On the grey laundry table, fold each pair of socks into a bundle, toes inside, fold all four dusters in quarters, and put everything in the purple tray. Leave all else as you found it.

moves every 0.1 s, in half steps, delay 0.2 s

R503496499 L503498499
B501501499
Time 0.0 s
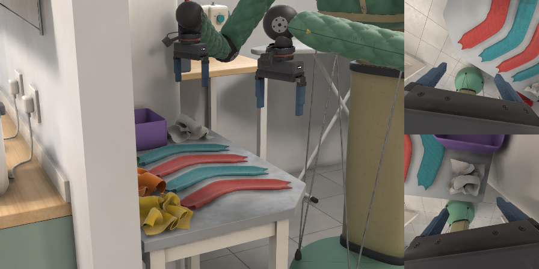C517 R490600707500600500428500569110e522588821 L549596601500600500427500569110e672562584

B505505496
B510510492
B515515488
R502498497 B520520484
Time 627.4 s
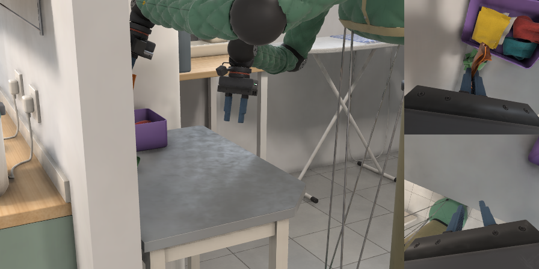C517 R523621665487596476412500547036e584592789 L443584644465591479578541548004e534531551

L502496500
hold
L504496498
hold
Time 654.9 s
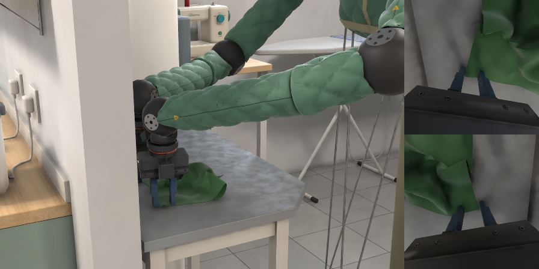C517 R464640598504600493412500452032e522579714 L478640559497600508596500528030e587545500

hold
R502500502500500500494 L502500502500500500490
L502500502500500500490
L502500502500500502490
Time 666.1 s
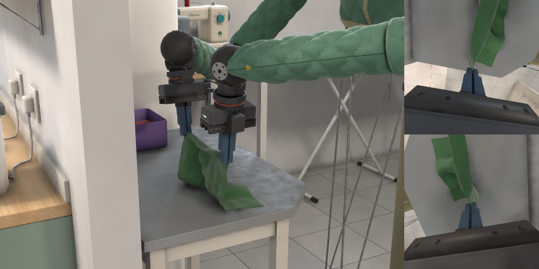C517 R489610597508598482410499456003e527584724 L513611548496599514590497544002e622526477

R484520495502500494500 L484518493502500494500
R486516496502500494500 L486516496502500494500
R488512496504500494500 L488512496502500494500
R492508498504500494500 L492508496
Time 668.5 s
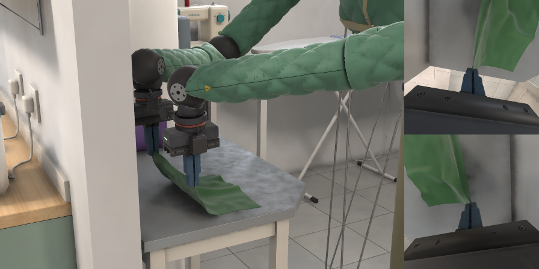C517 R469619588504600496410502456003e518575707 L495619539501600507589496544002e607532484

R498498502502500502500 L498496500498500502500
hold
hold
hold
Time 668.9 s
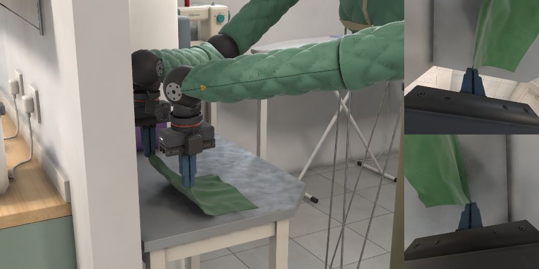C517 R467619587502600497410500456003e517574705 L493619538501600505589497545002e605532484

R510496506496500504500 L510496506498500504500
R518494511494500510500 L518496511496500508500e506500498
R528494515494500512500 L526494515496500510500e514498494
R533492515494498510500 L527492517496500512500e516498495
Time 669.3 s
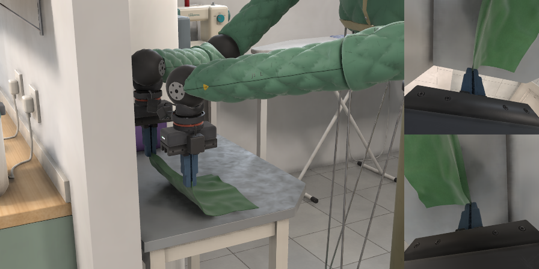C517 R469619588499600496410498456003e517574706 L495619538499600504589499545002e606532484

R535494517494498510500 L529492517496500512500
R533494517494500510500 L529492517496500512500
R531496517494500510500 L527496515496500510500
R529496517494500510500 L527498515496500510500
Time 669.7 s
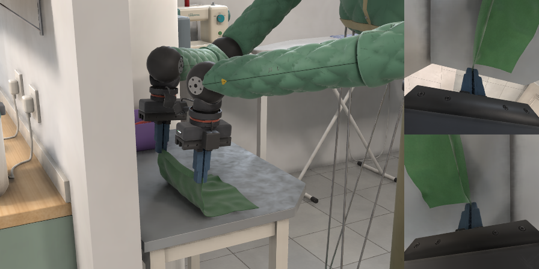C517 R475618591491599491411488455003e520577714 L500618541490600501589508545002e611530481

R528498515494500508500 L526498515496500510500
R526502513494500508500 L524500513496500512500
R520502513496500508500 L522502511498502510500
R522506511496500508500 L522506513498502510500
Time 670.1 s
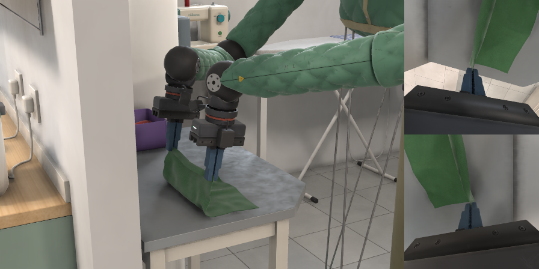C517 R481618594485598487412481456003e523581721 L506618544483599498588516544002e617530480

R520508511494500508500 L520508513496500510500
R520510513494500508500 L520510513496500510500
R518510513496498508500 L520510511496500510500
R520512511496498510500 L520512511496500510500
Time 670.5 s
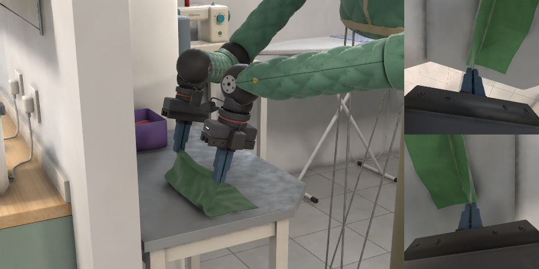C517 R485620595480597484413475457003e527583726 L509620546477597496587523543002e622531479

R520514511494500510500 L520512511496500510500
R520512511494500508500 L520512511496500510500
R520514513496500508500 L520512513496500510500
R522516513496500508500 L522516513496500508500
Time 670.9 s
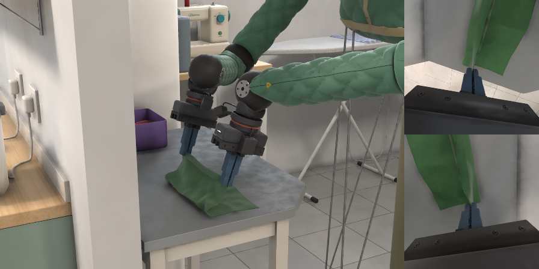C517 R489623597473594479416467458003e530585731 L514624548469595492585531542002e626533479

R524518513496500508500 L524518513496500508500
R524520513496500506500 L524518513496500508500
R526522515496500506500 L526522515496500508500
R524520515498500508500 L524520513496500508500
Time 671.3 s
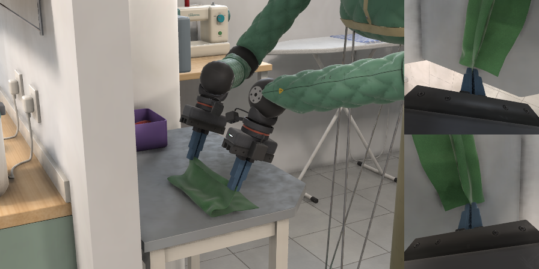C517 R494627600468592477418461458003e534588736 L518628550464593490583537541002e629535479

R522520513498500508500 L522520513496500508500
R520518511496500506500 L518516511496500510500
R516514509496500506500 L516514511496500508500e502510504
R514510508496500506500 L512510508496500508500
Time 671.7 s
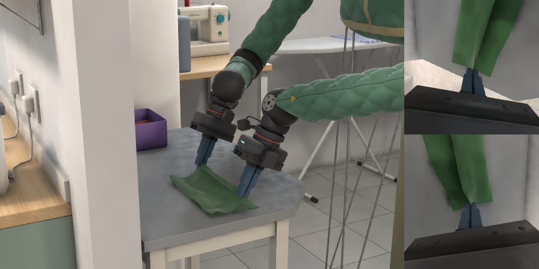C517 R498632602464590475420457459003e538590740 L523633552458590487581543540002e633538480

R508504506498500506500 L508504506
hold
hold
hold
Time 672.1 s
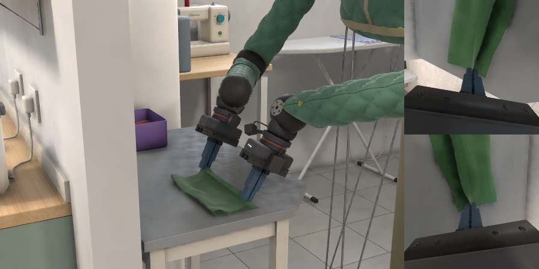C517 R500635603461588473421453460003e541591743 L525635554454588485579547539002e634540481

R502500502 L502500502
R504504504 L504504504
R506504504 L506504504
R504502504500500500510 L506502504500500500510
R504500502500500500508 L506500502500500500508
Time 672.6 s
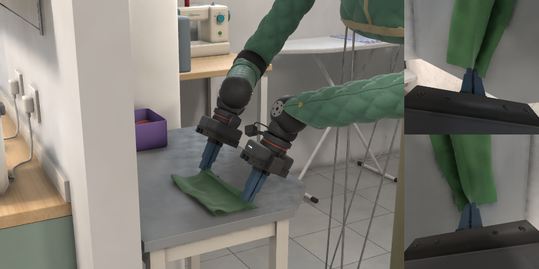C517 R501636603461588473421453460003e541592743 L525636554455588485579547539002e634540481

R504500502
L502498502500500500497
hold
hold
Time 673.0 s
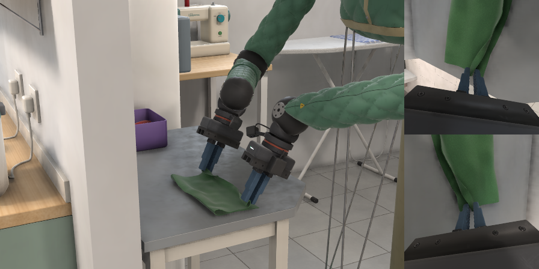C517 R501636604461588473421453460011e542592743 L526636554455588486579547539009e635540481

R502496502500500500511 L502496502500500500511
R502496504
R504496504 L504496504
R508498506 L508498506
R514498506 L514498508
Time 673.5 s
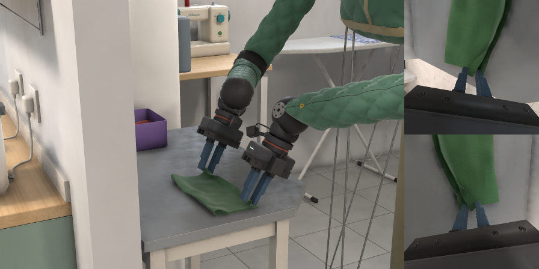C517 R501636604461588473421453460022e542592743 L526636554455588486579547539020e635540481

R518498511 L520498511
R522498513 L522496513
R522500513 L522498513
R522496511 L520496511500498500500
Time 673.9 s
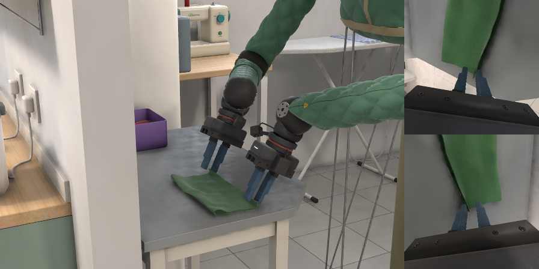C517 R504636605461588473421453460022e543592745 L529636556455588486579547539020e636540481

R516486513498502494500 L516486509502490496500
R509472516498504488503 L510472506506482490503
R505456520500506486500 L508456504508478486500
R505446520500506486500 L508446502508476486504
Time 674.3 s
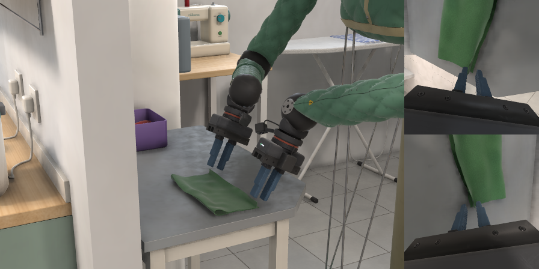C517 R508635607463589473420455461022e545593747 L533635557457589485578545544020e637541481

R503448518500506486500 L506448502508476486500
R503454516500504488500 L504454502508478488500
R502474510500502492500 L504474502504488492500
hold
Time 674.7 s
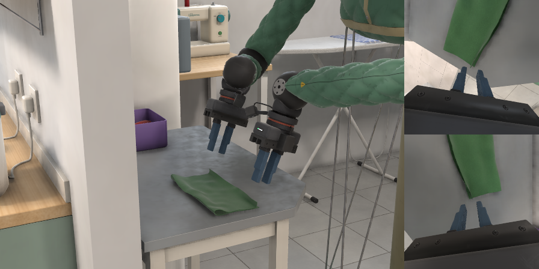C517 R509624611471592475414464465025e543591749 L534625557469594485573534560024e636538480

hold
L502496502500498500500
hold
L502498502500500500500
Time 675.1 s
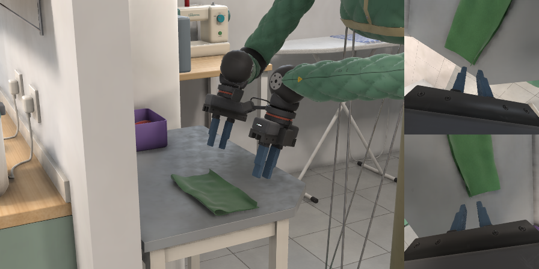C517 R509623612474593475413466465025e542590749 L534623557472595485571531563024e635537480

R502496504500502500500 L500498504500500500500
R504494514498508498500 L496494506502490498500e482504503
R505490526496514494503 L490490510502480496503
R505488536496516492500 L486488514504478496500
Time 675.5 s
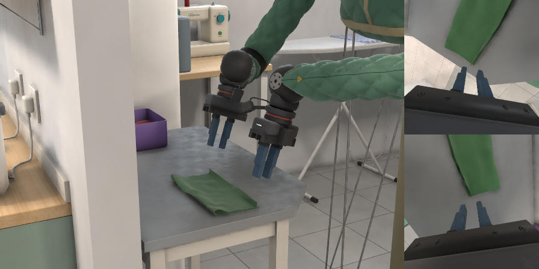C517 R509622612473593475412466466025e542591749 L534623558472595485571531564024e635538480

R507484540498516492500 L483486515504478496503
R508484546498516492500 L481486515504476494500
R508484546498516492500 L481486515504476494500
R506484550498518492500 L479486517504476496500
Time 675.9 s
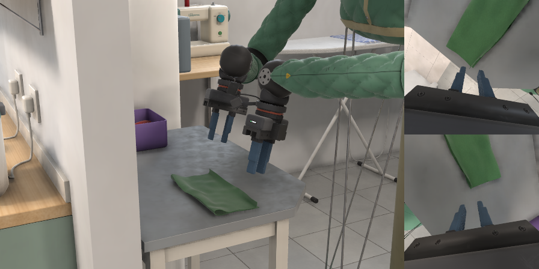C517 R510620620476594477407471477028e545591754 L530621560478596484560527576028e630540481

R508484552498518492500 L477484519504476496503
R510484550496516492503 L477486521504476494500
R510486548496516492500 L477488519504476494500
R510492546498516492500 L477492523504478496500
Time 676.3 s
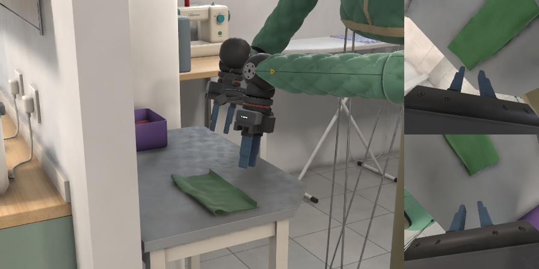C517 R511617630479595478403476490028e549591762 L526618563485597484546522586031e624544485

R511494542498516492500 L477494523504478496500
R513498542498518492500 L475496527504474498500
R511498538496516494500e529504523 L475500531504474498503
R513500538496514494500 L471504535504474498500
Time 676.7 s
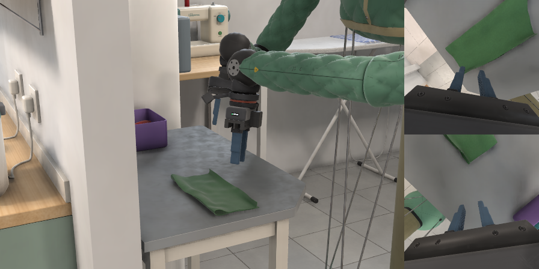C517 R513616639482596478402482503031e554591769 L520617568491598485531517594031e617549489

R513502538496516496503 L469506539504474500500e455530536
R515504541496516496500 L464510545504474500500e453532540
R515504539498516494500 L464512545504474500500e454534546
R515506539498516494500 L464514549504474498500
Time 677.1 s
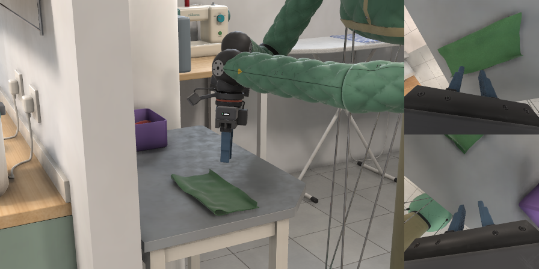C517 R516616647483596477402486515033e561591776 L514619575494599487512514598034e609555496

R515506537496516496500 L464514549504474500500
R517506535496514496500 L464514549504474500500
R515504533496514496500 L464514547504474500500
R515506531498516494503 L466516545504474500500
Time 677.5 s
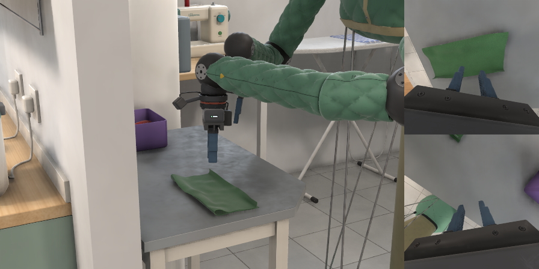C517 R519618655484596477404491526034e568590783 L505622585498599489492511599034e601563505

R513506526498516494500 L469514541504474500500
R511506524496516496500 L473512537504474500500
R509504520496516496500 L477510531504474500500
R509502518498514496500 L481508525504474500500
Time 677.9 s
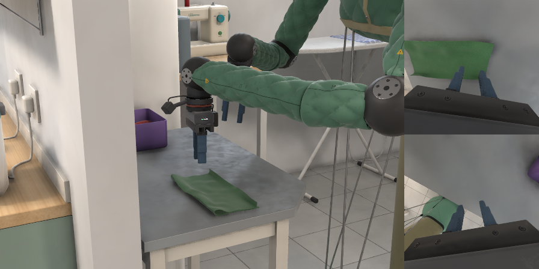C517 R521619661486596477407495536037e574589789 L499626594500600492475508597034e594570516

R508500512498514496500 L485506520504476500500e483514525
R506500506 L494502510502486500500e487506516
hold
R502498500500500500500
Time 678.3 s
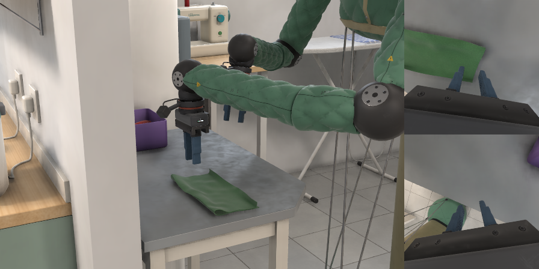C517 R523620665486596476412499547037e579589792 L494628600502600495456505590034e591574523

hold
hold
hold
R504496496 L502498498
hold
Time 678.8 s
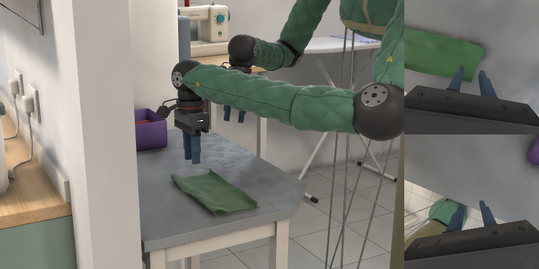C517 R523621665487596476412500548037e580589792 L494628600502600495456505589034e591575523

hold
R502498498
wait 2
L502508500
L502522502
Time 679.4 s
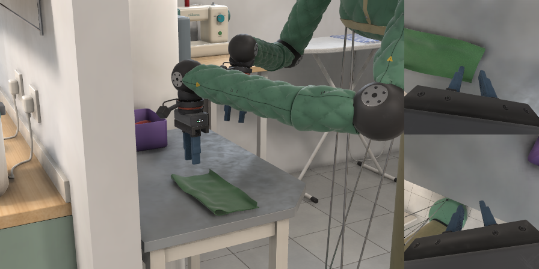C517 R523620665487596476412500548037e580589792 L494628600502600495456505590034e591574523

L502532504
L500536504
L500532504
L502528504
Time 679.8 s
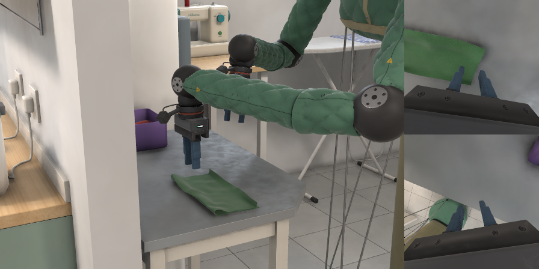C517 R523620665487596476412500548037e580589792 L494632600502600495456505590034e591576525

L502520500
L502514500
L502506498
L502504498
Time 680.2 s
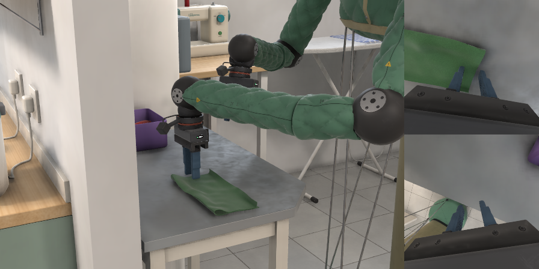C517 R523621665487596476412500548037e580589792 L493639601502600495456505590034e592578527

L502502498
hold
hold
L502502496500500500493
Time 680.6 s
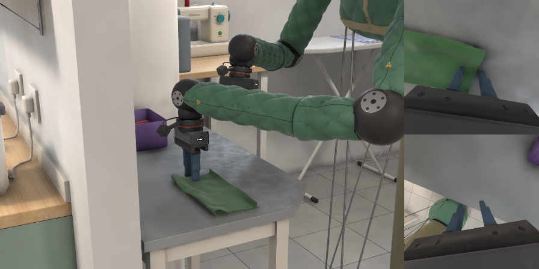C517 R523620665487596476412499548037e580589792 L493640601502600495456505590034e592578527

L504502494
L504502492498500500487
L504502492
L506502492498500498490
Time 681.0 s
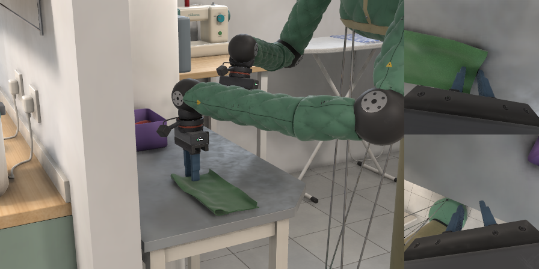C517 R523621665487596476412500548037e580589792 L493640601502600495456505590022e592578527

L506502490496498498490
L506502490498498500496
L506502492498500500500
L506504490498500498494
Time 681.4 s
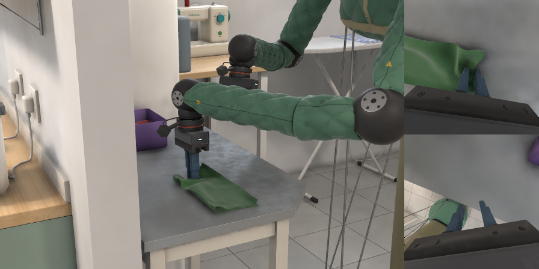C517 R523621665487596476412500548037e580589792 L494640600503600493455508589011e592578526

L506504492498500498494
L506506490
L506506492498500498500
hold
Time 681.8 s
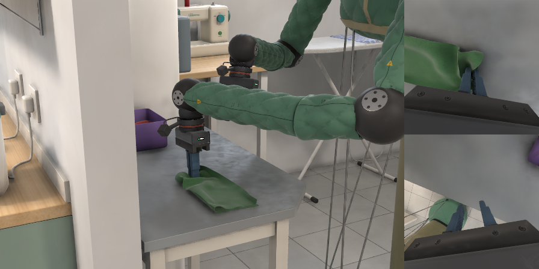C517 R523620665487596476412500548037e580589792 L495640599504600492456509589003e592577526

L504504496
hold
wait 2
L506494490
L511482484500500500500
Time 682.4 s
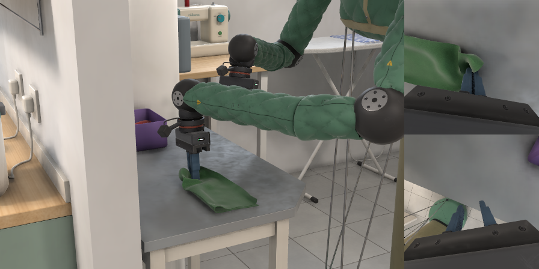C517 R523620665487596476412500548037e580589792 L495640598504600491456510589003e592577526

L513468480e505484478
L515460478502500502500e505482474
L513456474
L515458476502500500500
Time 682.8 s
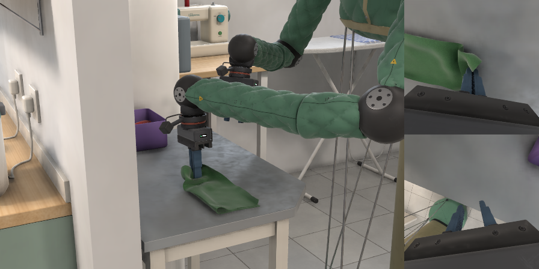C517 R523620665487596476412500547037e580589792 L496636595504600491456510589003e594576523

L513458476502500500500
L513464478502500500500
L511468484
L508474486502500502500
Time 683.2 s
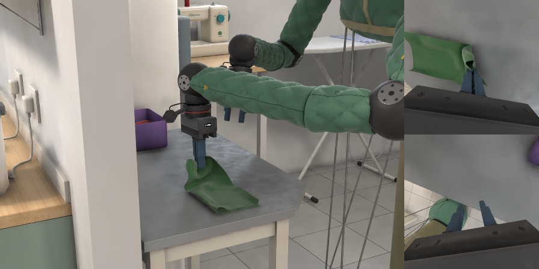C517 R523620665487596476412499548037e580589792 L499628590503600493456508589003e597572517

L504486492
hold
L502498500
hold
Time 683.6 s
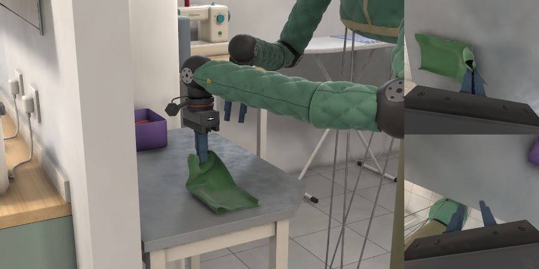C517 R523620665487596476412500548037e580589792 L500624587502600494456507589003e599570514

hold
L506490492502500500500
L511482484
L515474478504500502500
L517472477506500502500
L519472475506500502500
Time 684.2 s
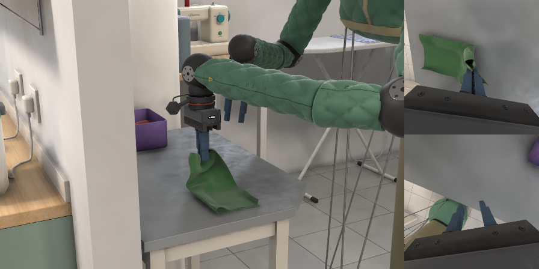C517 R523620665487596476412500548037e580589792 L501621585502600495456506589003e600570512

L519474473504500502500
L517478475504500502500
L515486472504500502500
L515494474508500504500
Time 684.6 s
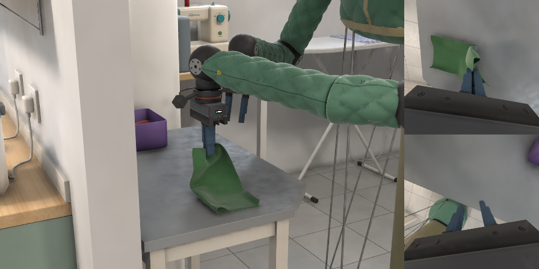C517 R523620665487596476412499548037e580589792 L504616580500600498456502590003e606567507

L515500476512500506500e535488477
L517506477514500506500
L515510476516500507500
L515512478516500509500
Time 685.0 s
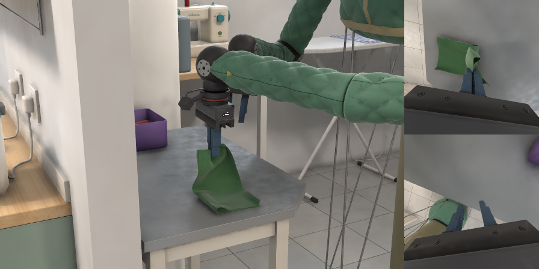C517 R523620665487596476412500548037e580589792 L507615575497600504456495590003e613564501

L515514478516500509500
L513514478514500508500
L513516478514500506500
L515518478516500509500
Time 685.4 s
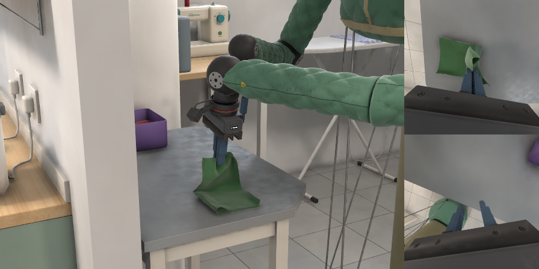C517 R523620665487596476412499548037e580589792 L510619569491598517456481588003e623563497

L513518476518500509500
L515522476518500509500
L515524472520500511500
L515526474520500511500
